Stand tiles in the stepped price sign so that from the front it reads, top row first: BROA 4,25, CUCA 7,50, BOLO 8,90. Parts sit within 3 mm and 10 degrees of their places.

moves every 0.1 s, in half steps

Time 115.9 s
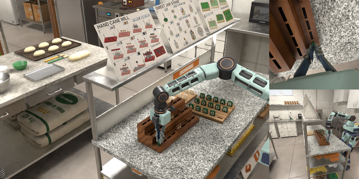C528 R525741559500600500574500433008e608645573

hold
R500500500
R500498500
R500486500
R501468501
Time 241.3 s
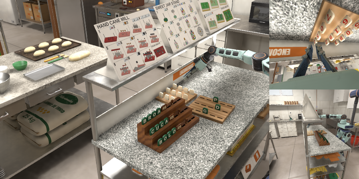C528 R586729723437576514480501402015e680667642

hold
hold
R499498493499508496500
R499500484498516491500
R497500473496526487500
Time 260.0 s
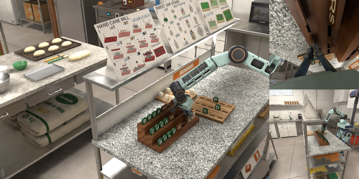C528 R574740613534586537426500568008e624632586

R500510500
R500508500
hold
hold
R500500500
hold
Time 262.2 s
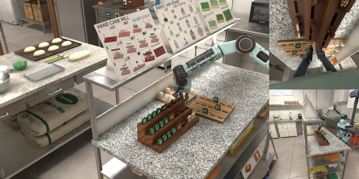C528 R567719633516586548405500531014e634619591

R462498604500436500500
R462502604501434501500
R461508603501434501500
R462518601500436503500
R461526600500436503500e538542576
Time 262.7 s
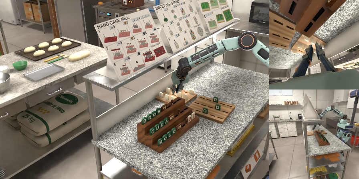C528 R557721661487586549404501472014e642622606

R464530597500436503500e538558581
R465530596500438503500e537574580
R467528583501446504500e528580567
R475532568501458504500e519580551
R487538539501476501500e506560527
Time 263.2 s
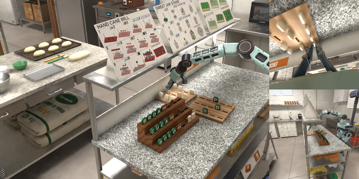C528 R548729684464586535431500428014e650642624

R495540512501492501500
R497528500
R499518499
hold
R500502500
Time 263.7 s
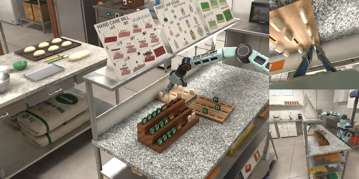C528 R548735685462586534433500425014e649647625

hold
hold
R500510500500500500511
R500520500
R500526500
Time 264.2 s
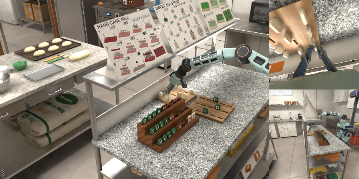C528 R548738686462586534433500425025e649648625

R500530500
R500526500
R500520500
R500510500
hold
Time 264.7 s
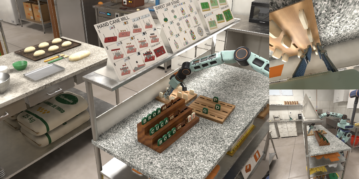C528 R548743686462586534433500425025e648651626

R499502499
R500502500
hold
hold
R500500500500500500475
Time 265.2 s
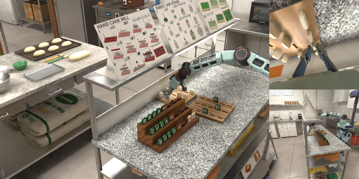C528 R548744686462586534433500425025e648651626

hold
hold
hold
hold
hold
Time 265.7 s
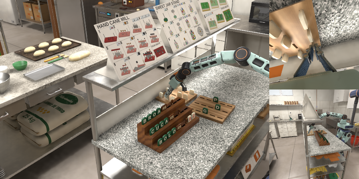C528 R548744686462586534433500425008e648651625

R500498500
R500484500
R500464500
R501440499
R502428493500504500500
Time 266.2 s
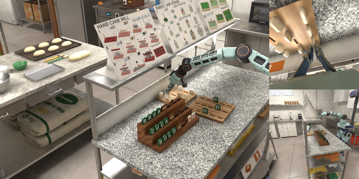C528 R548734685462586535433500426008e649646625

R504434469499516499500e504442480
R507450440499530499500e492430464
R511458420500542500500
R516458413500548500500
R517456415499548499500
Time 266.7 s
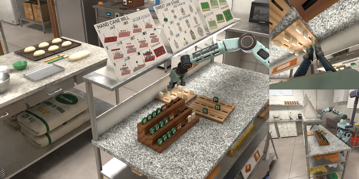C528 R551720667474585545412499452008e646627614

R517454415497548497500
R517456412497548497500
R518464409500550497500
R518480406500552497500e465494446
R518494403499554499500
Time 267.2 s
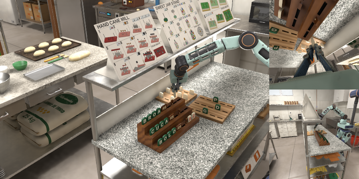C528 R556711643498586551400500496008e639617597

R517502402499554499500
R517504399499554499500
R518508400499554499500
R518512400499554499500
R518526406499550499500
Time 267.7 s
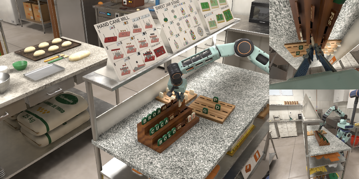C528 R561713616522586546411499545008e628622583

R514544414499544499500
R512560430499538499500e466550483
R510568445499530499500e471550491
R507564469500518500500e479540495
R502552487
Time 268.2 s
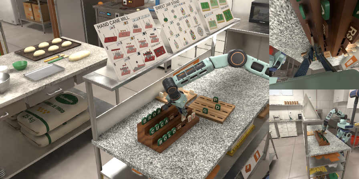C528 R563729601535586538426500567008e620633578

R500540497
R500530500
R500520500
R500512500
R500508500
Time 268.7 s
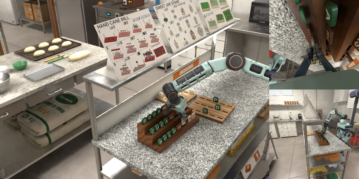C528 R563735601534586538426500567008e619637578

hold
R500502500
hold
hold
R500502500
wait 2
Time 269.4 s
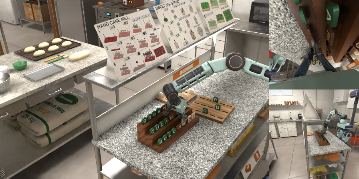C528 R563736601534586538426500567008e618638578

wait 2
R500502500
R500506500
R500510500
R500512500
R500512500
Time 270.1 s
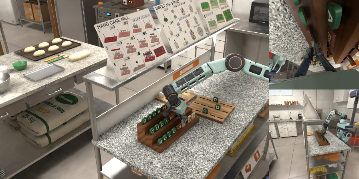C528 R563738601535586538426500567008e618639578

R500512500
R499512501
R499512501
R499508501
R500504500
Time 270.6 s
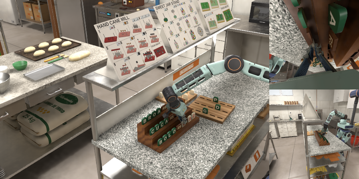C528 R563741601535586538426500567008e617641578

hold
hold
R499502501500502500510
R499502501500502500506
R500500500500500500500
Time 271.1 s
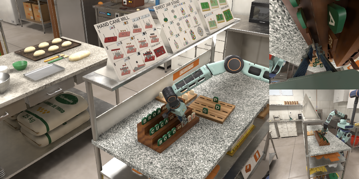C528 R563741601535586538427500568014e617641578

hold
R500492500
R500478500
R500456500
R500434503500498500500e515464505
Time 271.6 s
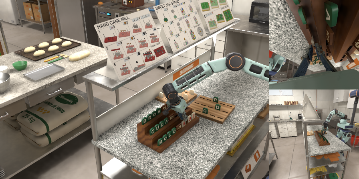C528 R563734601534586538426500567014e618638578

R499428523499486501500
R497434556499468501500
R494448583497452500500
R491466597496442501500
R490480606497438503500
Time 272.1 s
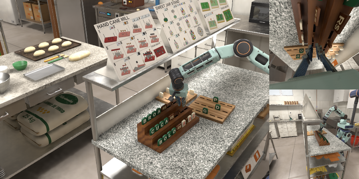C528 R562720621516587546406500533014e628623585

R491492607497436503500e552468561
R489498604496438501500
R490500609496436501500
R491502607497436500500
R490506603497436500500
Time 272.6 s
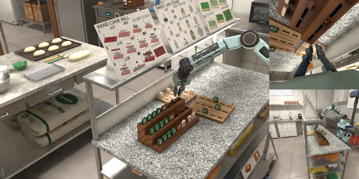C528 R559720650489589544403501475014e643618602

R489516601496438501500
R492528604496438498500
R492534596497442500500e542568583
R493538582497450500500e536576573
R497540562500464500500
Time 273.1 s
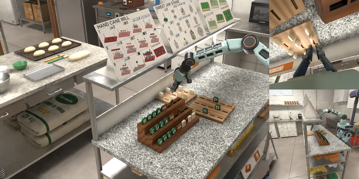C528 R557728675471591530429500429014e654632623

R496542531500480500500
R497538508
R501526501
R500514500501500501500
hold
